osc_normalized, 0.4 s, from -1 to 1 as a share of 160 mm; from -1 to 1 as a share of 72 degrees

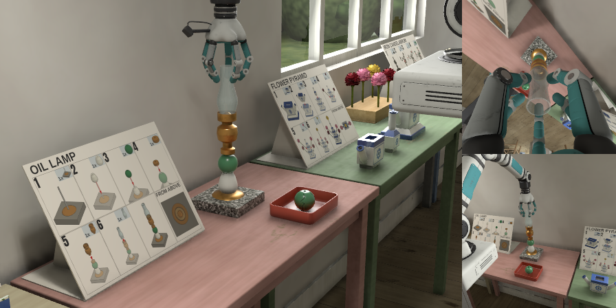R 685 -10 362, 0 0 -100, -19 -98 -1, 53, tips 0 -34 147, 33 -10 146, 20 28 146, -21 29 146, -34 -10 146. Camera -245 1483 687, 50 -81 -29, -85 -52 -1

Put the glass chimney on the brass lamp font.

[-0.122, 0.002, 0.360, 0.000, 0.000, 0.000, -0.09, 0.000, -0.085, -0.001, 0.081, -0.028, 0.001, 0.050, 0.066, -0.001, -0.048, 0.069, 0.001, -0.079, -0.028, 0.001]
